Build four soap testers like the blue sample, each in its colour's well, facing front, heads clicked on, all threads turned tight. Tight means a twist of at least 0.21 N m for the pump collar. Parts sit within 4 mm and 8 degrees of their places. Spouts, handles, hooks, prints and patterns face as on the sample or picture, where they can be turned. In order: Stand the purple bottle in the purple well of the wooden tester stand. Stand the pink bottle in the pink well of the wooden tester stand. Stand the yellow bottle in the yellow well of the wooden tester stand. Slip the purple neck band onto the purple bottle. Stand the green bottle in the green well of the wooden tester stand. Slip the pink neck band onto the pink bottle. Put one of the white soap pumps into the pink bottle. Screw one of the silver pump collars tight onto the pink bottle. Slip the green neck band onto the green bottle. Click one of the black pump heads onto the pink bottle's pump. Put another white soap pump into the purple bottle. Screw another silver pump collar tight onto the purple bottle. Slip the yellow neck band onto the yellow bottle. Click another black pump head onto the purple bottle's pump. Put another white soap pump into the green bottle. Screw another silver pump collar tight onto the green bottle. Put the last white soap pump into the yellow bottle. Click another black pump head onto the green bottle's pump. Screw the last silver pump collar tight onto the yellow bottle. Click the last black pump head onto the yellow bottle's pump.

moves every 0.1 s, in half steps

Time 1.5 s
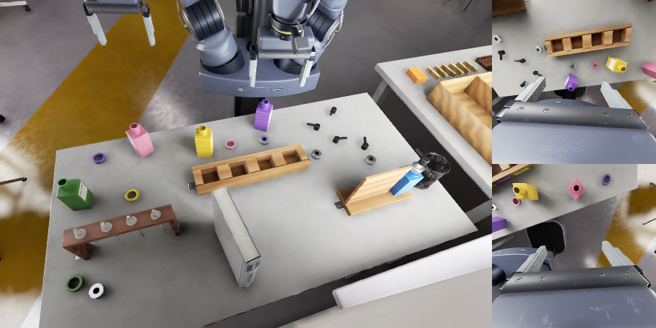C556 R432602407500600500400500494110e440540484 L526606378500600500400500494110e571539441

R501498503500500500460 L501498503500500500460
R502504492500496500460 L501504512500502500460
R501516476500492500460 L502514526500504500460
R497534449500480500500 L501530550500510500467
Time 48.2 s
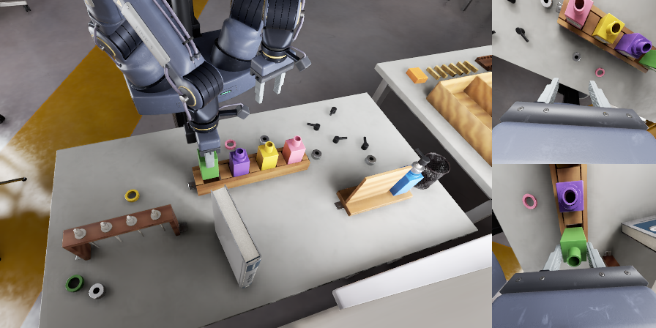C556 R484644348499600500529500404046e439531381 L524630394500600500421500438059e531521453

R500500500
hold
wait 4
R499504502
R499510502
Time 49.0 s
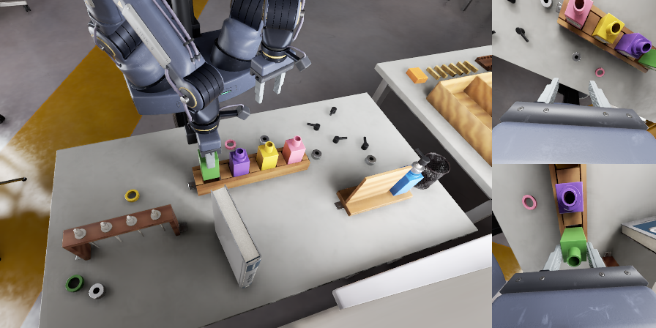C556 R484645348500600500529500404046e439531380 L524630394500600500421500438059e531521453

R499512502
R498510504
R499512502
R499516502
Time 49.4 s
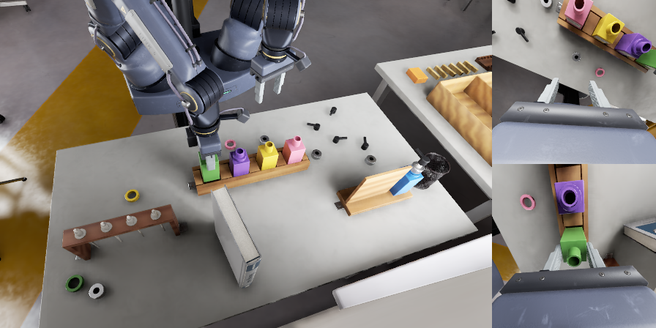C556 R485648348500600500529500404046e441532379 L524630394500600500421500438059e531521453

R499524502
R497530501
R497524501
R499516502
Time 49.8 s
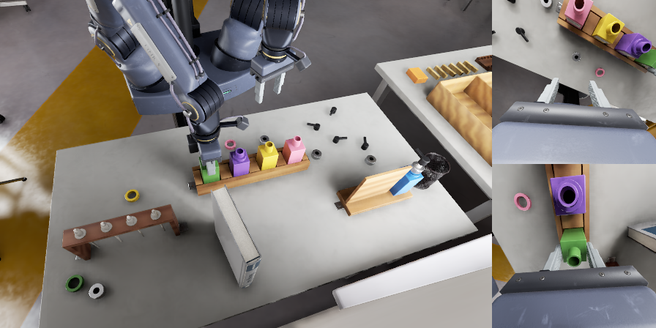C556 R484654348500600500529500404046e444534377 L524630394500600500421500438059e531521453

R499508502
R499504502498500499513
hold
hold
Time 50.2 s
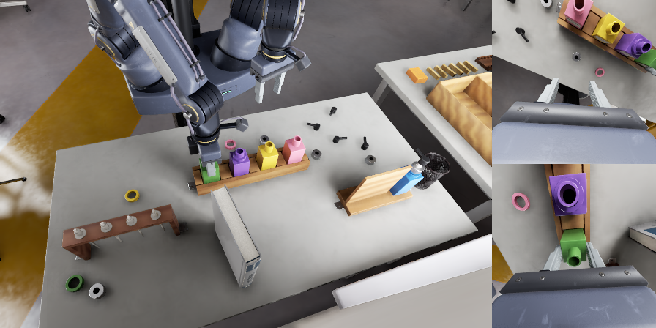C556 R484655348500600500529500404046e444535376 L524630394500600500421500438059e531521453

hold
hold
hold
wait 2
R499486502
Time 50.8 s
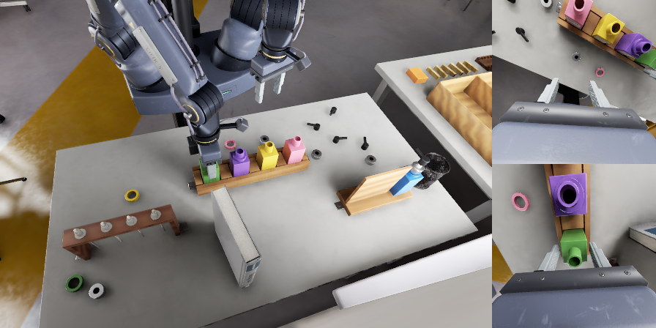C556 R484655348500600500529500404059e444535376 L524630394500600500421500438059e531521453

R499470502500500500469 L497500501500500500491
R500446500 L486506497
R496426495 L470518489
R477420470 L444534478
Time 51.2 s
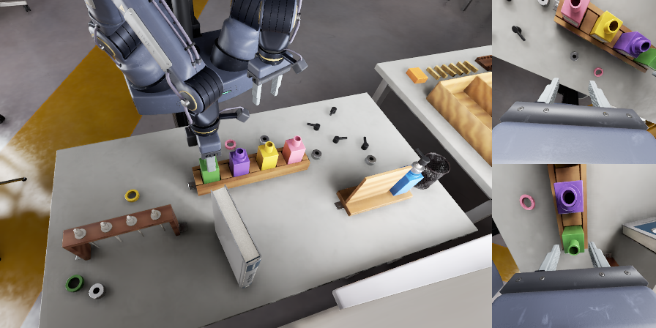C556 R484644348500600500529500404049e438531380 L521632392500600500421500438052e529521450

R456430442500502500500 L423548470500502500500
R436454414500504500500 L416562466500504500500
R427478397500504500500 L420574468
R425494392502504501500 L438586477
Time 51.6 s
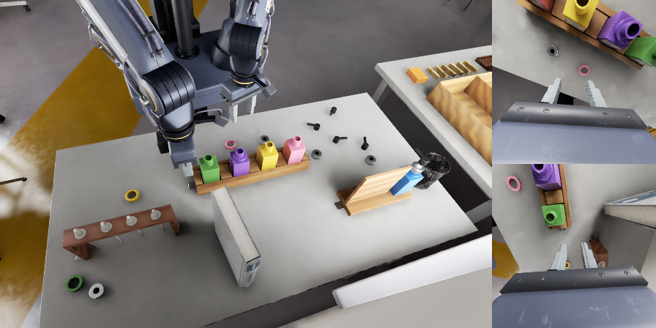C556 R472634330500600500527500404028e429530378 L504646385500600501420501440050e518525431

R426500395500504500500 L456592484497502501500
R438504415 L477578493
R453506438499502502500 L489556499
R474506462 L497534501
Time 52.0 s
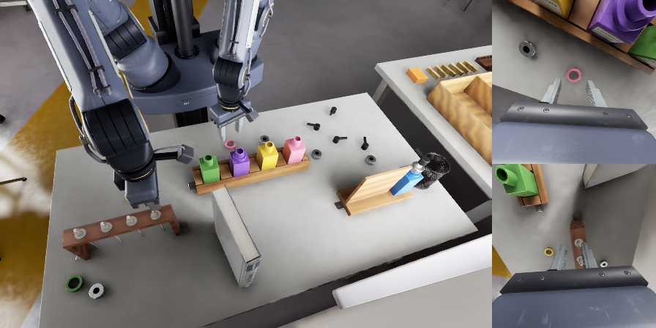C556 R458635311500600501525501403028e425536370 L498663383500600500420500440050e509534416

R490508484 L501516503
L501506503
hold
R501498503
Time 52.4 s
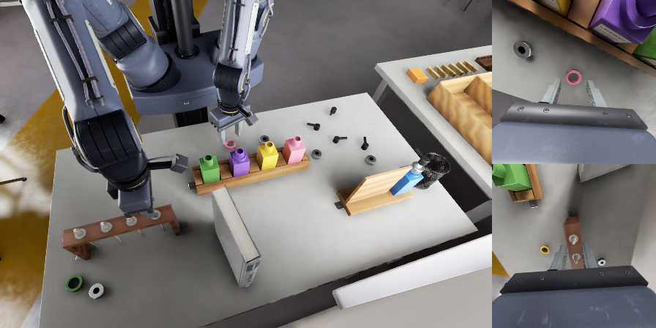C556 R457636308500600500525500403028e426537368 L498665383500600500420500440050e509536414

hold
L501498503
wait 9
L503512504
L503526504
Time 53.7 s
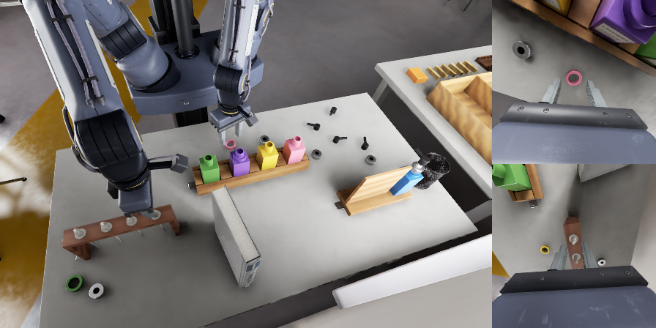C556 R457636308500600500525500403028e426537368 L498667383500600500420500440050e509536413

L501534503
L501536503
L501526503500500500500
L502514501
